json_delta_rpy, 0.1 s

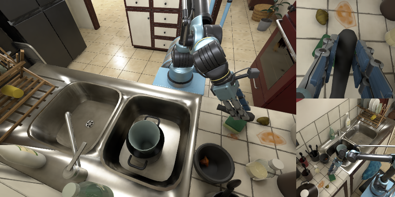R 697 277 936, 14 66 -74, 98 -20 1, 32. Camera 1053 63 1385, -56 -25 -79, -32 94 -7

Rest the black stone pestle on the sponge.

{"arm": {"position": {"x": -1.6, "y": 6.4, "z": -11.8}, "grip": 0.08}}
